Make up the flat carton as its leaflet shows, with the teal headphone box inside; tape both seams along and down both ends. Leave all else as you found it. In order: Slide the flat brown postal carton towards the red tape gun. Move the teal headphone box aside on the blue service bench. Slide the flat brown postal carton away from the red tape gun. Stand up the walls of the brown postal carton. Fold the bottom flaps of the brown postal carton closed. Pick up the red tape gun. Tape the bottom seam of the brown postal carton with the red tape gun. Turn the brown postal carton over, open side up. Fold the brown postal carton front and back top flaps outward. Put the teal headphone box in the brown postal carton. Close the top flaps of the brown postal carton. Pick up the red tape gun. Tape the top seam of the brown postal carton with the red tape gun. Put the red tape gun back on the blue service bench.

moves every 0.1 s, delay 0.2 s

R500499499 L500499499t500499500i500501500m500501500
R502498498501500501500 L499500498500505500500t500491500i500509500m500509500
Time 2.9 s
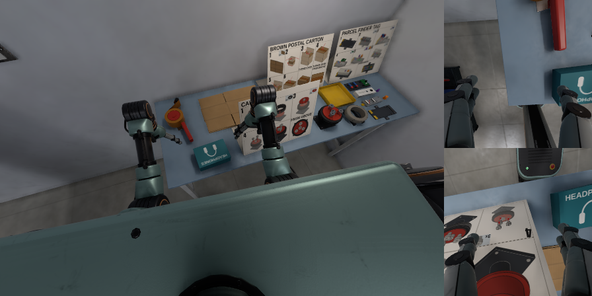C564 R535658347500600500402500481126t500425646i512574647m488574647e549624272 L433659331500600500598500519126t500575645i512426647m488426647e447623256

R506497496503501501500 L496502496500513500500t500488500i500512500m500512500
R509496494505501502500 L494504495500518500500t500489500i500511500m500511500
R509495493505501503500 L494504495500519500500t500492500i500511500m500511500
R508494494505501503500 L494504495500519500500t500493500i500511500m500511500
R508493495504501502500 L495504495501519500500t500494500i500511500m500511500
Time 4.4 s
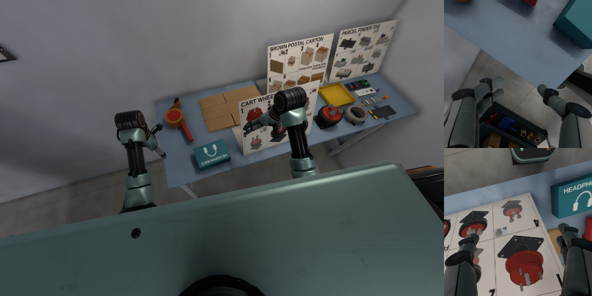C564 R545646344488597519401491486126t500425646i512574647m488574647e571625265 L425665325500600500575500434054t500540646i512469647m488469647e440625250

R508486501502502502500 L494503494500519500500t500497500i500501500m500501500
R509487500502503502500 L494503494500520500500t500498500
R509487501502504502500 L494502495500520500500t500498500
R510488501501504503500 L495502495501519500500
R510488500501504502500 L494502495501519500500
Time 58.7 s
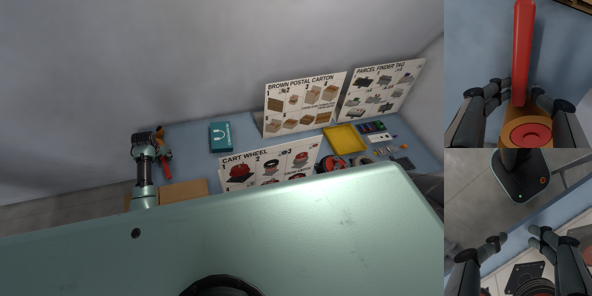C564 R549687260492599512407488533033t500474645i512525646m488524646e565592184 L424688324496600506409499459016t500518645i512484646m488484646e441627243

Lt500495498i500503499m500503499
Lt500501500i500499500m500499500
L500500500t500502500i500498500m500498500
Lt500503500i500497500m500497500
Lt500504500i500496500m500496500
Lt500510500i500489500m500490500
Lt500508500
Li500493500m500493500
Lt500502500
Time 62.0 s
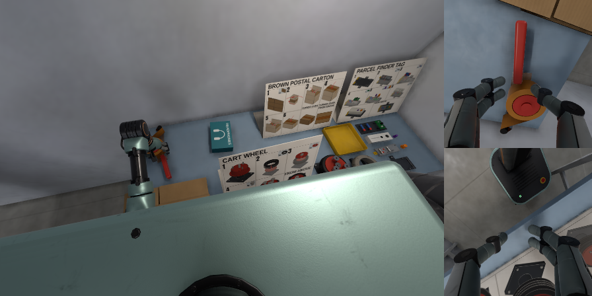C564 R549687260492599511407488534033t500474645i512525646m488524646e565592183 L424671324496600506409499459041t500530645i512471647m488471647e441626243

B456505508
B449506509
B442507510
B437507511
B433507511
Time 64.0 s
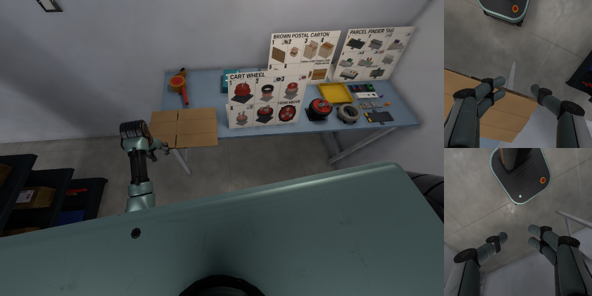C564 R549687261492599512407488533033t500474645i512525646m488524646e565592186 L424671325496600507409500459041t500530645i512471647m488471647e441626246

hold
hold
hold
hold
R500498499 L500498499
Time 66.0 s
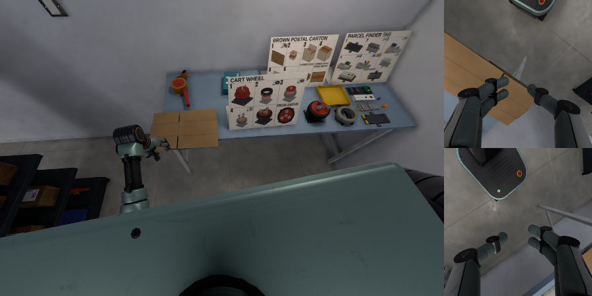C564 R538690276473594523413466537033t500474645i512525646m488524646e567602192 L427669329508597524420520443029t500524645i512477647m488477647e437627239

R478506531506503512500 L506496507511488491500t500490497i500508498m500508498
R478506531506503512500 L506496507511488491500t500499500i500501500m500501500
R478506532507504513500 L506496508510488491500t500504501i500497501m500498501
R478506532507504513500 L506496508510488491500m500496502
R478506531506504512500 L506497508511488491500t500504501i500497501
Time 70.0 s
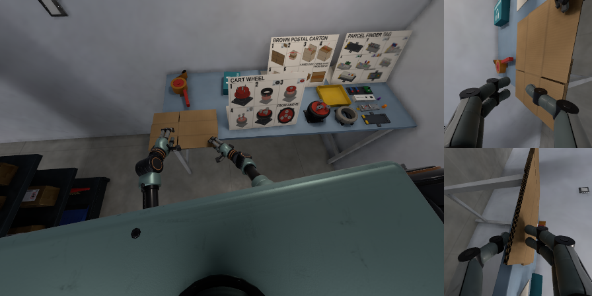C564 R486701355430534562474406522021t500480645i512518646m488519646e545626264 L439663346506551586503586449025t500521645i512479647m488480647e451627218

Rt500504500i500495500m500496500
Rt500504500i500501500m500496500
Rt500504500i500502500m500496500
Rt500504500m500496500
Rt500499500i500499500m500499500
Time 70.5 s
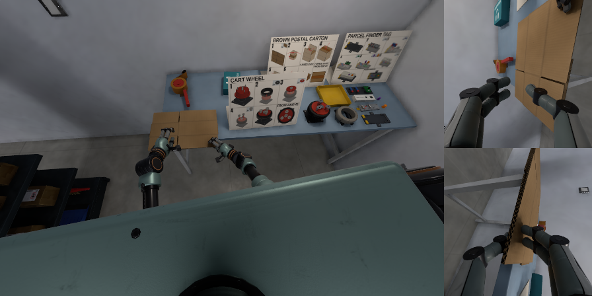C564 R486701355430534562474406522010t500486645i512513647m488513646e545626264 L439663346506551586503586449025t500521645i512479647m488480647e451627218

Rt500509496i500491497m500492497
Rt500519490i500483493m500485493
Rt500525485i500480490m500480489
Rt500524486i500481491m500480490
hold
hold
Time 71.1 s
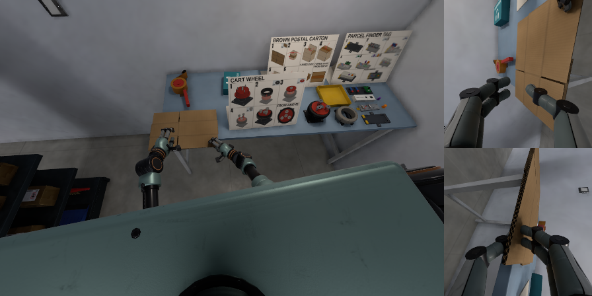C564 R486701355430534562474406522004t500489644i512511646m488511646e545626264 L439663346506551586503586449025t500521645i512479647m488480647e451627218

hold
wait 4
R499492502493500500500
R498485505488500500500
R498481507486501500500
R499480507485501500500
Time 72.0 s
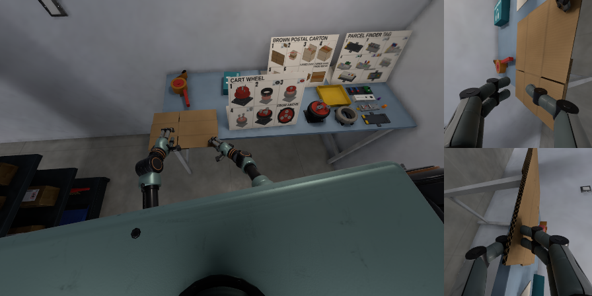C564 R486699356429537560475407528004t500489644i512510645m488510646e545626263 L439663346506551586503586449025t500521645i512479647m488480647e451627218

R499480507483501500500
R499479509482501499500
R499478510481501499500
R500478509481502500500t500524486i500484493
R500478509480502500500
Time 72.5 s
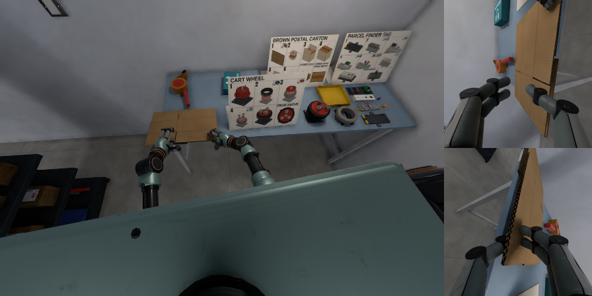C564 R485689360430553549475418552004t500489644i512509645m488511646e545626261 L439663346506551586503586449025t500521645i512479647m488480647e451627218

R500478508480501499500
R500478509480501499500
R499479509480501499500
R499479508480501499500
R499479508480502500500
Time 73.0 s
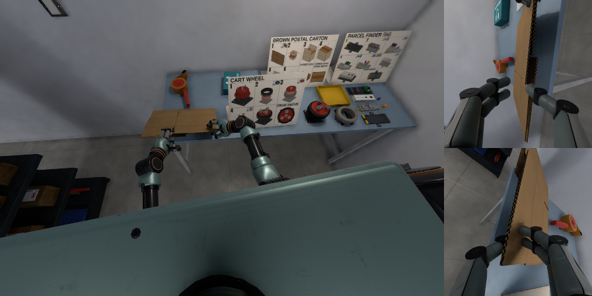C564 R485677365431566531476440576005t500488645i512509645m488512646e544624269 L439663346506551586503586449025t500521645i512479647m488480647e451627218

R500482507482501500500
R501490503488500499500
Rt500526485i500486494m500477490
R500501497
hold
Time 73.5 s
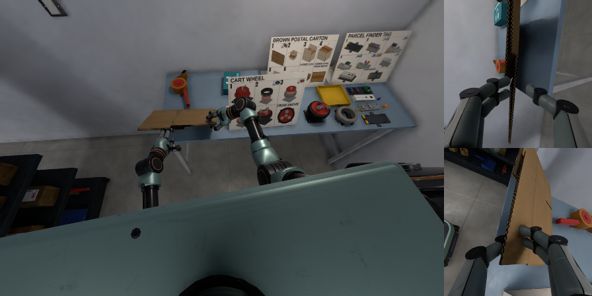C564 R485669368432571515478460589006t500488645i512509645m488513646e543620282 L439663345506551586503586449025t500521645i512479647m488480647e451627217

L501501503
L503508515499501501500
L505513524499502502500
L505513521499502501500
L504512513
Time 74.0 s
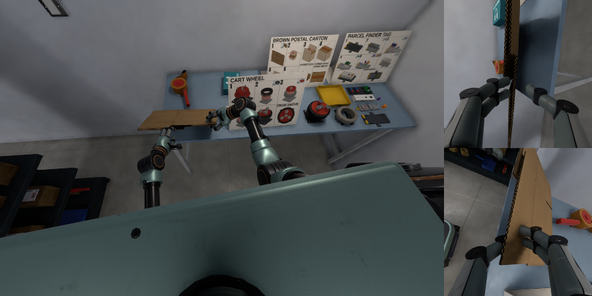C564 R485669368432571515478460589005t500488645i512509645m488513646e543620282 L440665350507552585502585448025t500521645i512479647m488480647e451627221

L503511508
L502511506
L502512503m500499500
L501514501
Rt500526484m500478491 L500515501
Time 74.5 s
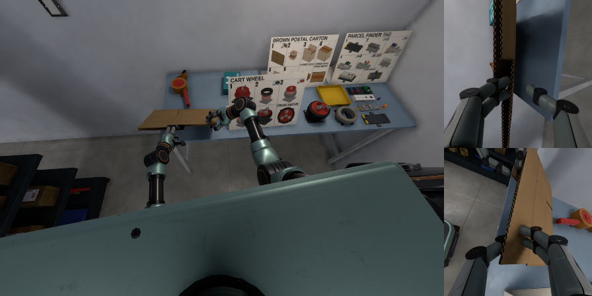C564 R485669368432571516478460589006t500488645i512509645m488513646e543620282 L441672356508552585501585448025t500521645i512479647m488480647e451627229

L500516502
L500516502
L500514501i500502499
Rt500527484i500488495 L500510499m500503500
Li500504500
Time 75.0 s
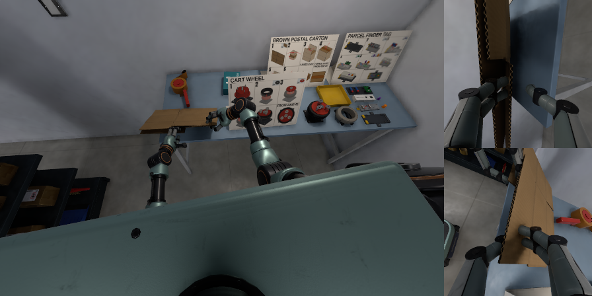C564 R485670368432572516478459589006t500487645i512508645m488513645e543620281 L441679357508552585501585448027t500521645i512477647m488477647e449627231

Lm500504500
Li500505500m500505500
Lt500496500i500502499m500502499
L500501499i500501499m500501499
L500500500
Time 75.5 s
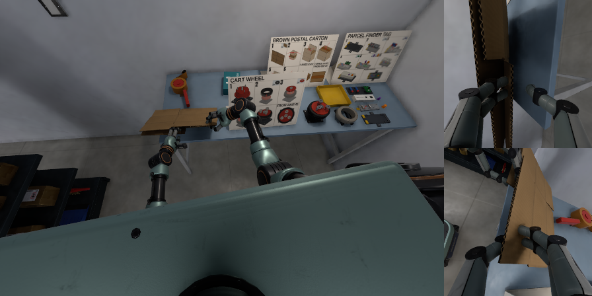C564 R485670368432571516478459589006t500487646i512508645m488513645e543620281 L441680357508552585501586448027t500521645i512477647m488477647e449627232

L500499501t500496501i500501500m500501500
L500499501t500496501i500501500m500501500
L500499501t500496500
L500499501t500494500i500501500
L500498501t500494500m500501500
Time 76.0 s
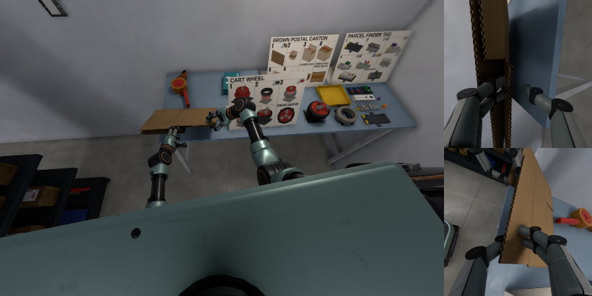C564 R485669368432571516478459589006t500487645i512508645m488513645e543620281 L441679358508552585501585448022t500515646i512476647m488476647e449627232

L500498501t500495500
Lt500495500
L501500500t500496498i500504499m500504499
Lt500489494i500511497m500511497
Lt500482488i500518494m500518494
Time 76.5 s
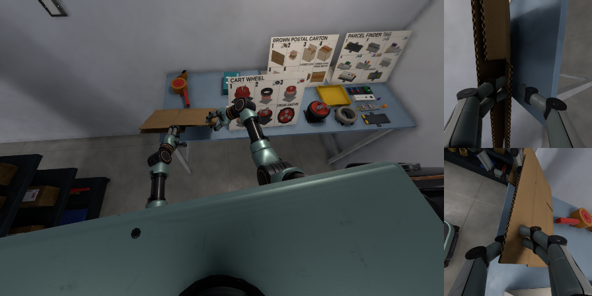C564 R485669368432571516479460589006t500487645i512508645m488513645e543620281 L441678358507552585501585448014t500507646i512476647m488476647e449627232

Rt500528483i500489495 Lt500480486i500521492m500521492
Lt500486491i500517493
Lt500485491i500518493m500519493
hold
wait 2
Rt500519490i500493497m500485495
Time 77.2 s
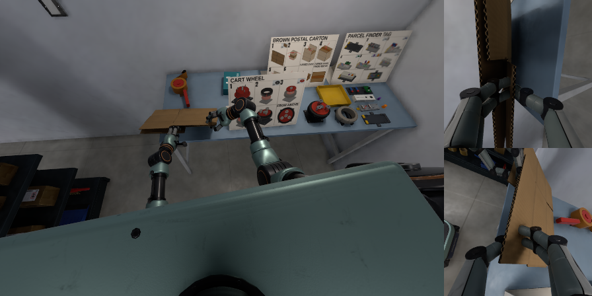C564 R485669368432571516479460589006t500488645i512508645m488513645e543620281 L441678358507551586501586449000t500498641i512482645m488481646e449627232

Rt500505498i500498499m500496499
Rt500499500i500501500m500501500
Rt500498500i500502500m500502500
Rt500498499i500503500m500503500
Rt500496499i500507500m500505500
Rt500487499i500518501m500515501
Rt500477498i500524501m500526500
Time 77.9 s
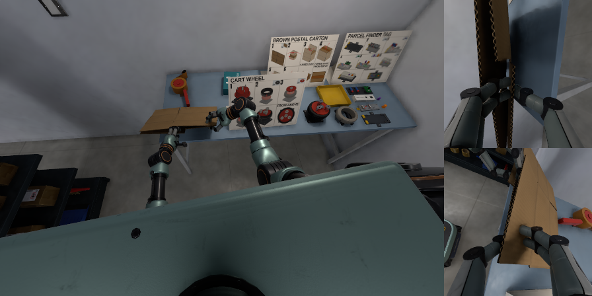C564 R485670368432572514478461589013t500483646i512511645m488516646e543620282 L441678358507552585501586448000t500498640i512482645m488482646e449627232

Rt500467497i500528501m500532499
Rt500471498i500525501m500525500
Rt500486500i500517500m500511500
Rt500498501
hold
